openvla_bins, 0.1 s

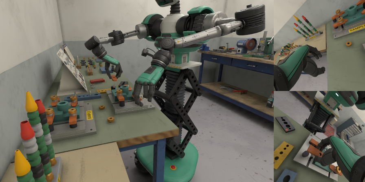R -139 -86 993, 1 94 33, 95 -11 28, 21, tips 15 29 124, 24 65 125, 6 65 125, -10 43 56, -22 41 51. L 30 37 644, 1 95 32, 73 -23 64, 38, tips 15 -20 124, 24 -73 125, 6 -73 125, -10 -40 66, -22 -39 59. Base. Camera 381, -1 -94 -33

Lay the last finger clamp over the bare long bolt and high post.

128 128 128 128 128 128 17 128 128 128 128 128 128 128 128 128 128 128 128 128 128 128 128 128 128 128 128 128 101 128 128 128 128 128 128 128 128 128 128 128 128 128 128 128 128 129 128
